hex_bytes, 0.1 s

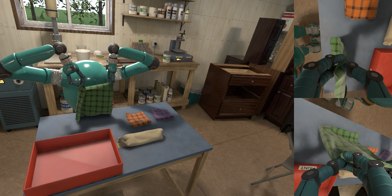R -376 438 936, 38 92 4, 62 -29 73, 0, tips 0 -4 142, 12 8 145, -12 8 145. L -195 449 1010, -3 98 -17, 42 -14 -90, 0, tips 0 3 143, 12 -4 144, -12 -6 145. Base. Camera 689, 5 46 89, 99 -11 0

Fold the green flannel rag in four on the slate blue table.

7A37B78577FD80C803FFF8008008008008008008008008008058738628358137F8FFF800800800800800800800800800800800800
